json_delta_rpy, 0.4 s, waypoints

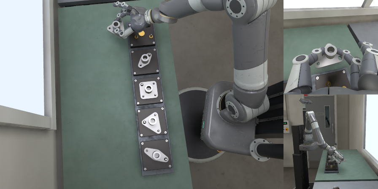R 630 -320 145, 84 4 -55, 6 -100 1, 31, tips 0 -28 175, 30 94 176, 0 26 178, -30 96 176. Camera 424 201 1095, 3 -20 -98, -98 -17 1

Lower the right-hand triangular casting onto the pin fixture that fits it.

{"arm": {"position": {"x": -88.8, "y": -25.8, "z": -3.9}, "rotation": {"roll": 0.5, "pitch": 0.0, "yaw": 26.2}, "grip": 0.10, "thumb": {"thumb_x": 0.0, "thumb_y": 19.9, "thumb_z": -6.8}, "middle": {"middle_x": 0.0, "middle_y": -32.2, "middle_z": -13.2}, "ring": {"ring_x": 0.0, "ring_y": -0.3, "ring_z": 0.1}}}
